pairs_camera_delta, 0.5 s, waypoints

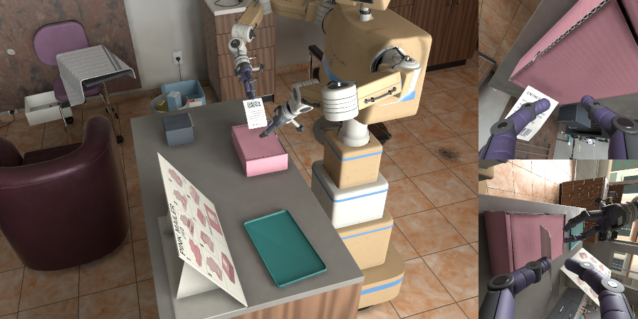R 52 -244 1727, 25 90 -36, 8 -39 -92, 16, tips 0 -17 146, 0 16 146. L 106 -118 1646, -43 32 85, -48 71 -51, 40, tips 0 38 150, 0 -18 146. Base. Camera 1924, -5 -79 -61

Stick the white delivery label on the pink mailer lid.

R: position x=+18 y=+46 z=-36 rotation rx=-7.9 ry=+1.5 rz=-1.2 grip=-1 thumb thumb_x=+0 thumb_y=+1 thumb_z=+0 index index_x=+0 index_y=+0 index_z=+0 | L: position x=+0 y=-4 z=-6 rotation rx=+0.0 ry=+0.2 rz=-0.1 grip=-19 thumb thumb_x=+0 thumb_y=-19 thumb_z=-4 index index_x=+0 index_y=+0 index_z=+0 | base forward=+0 left=+0 turn_left=+0.0
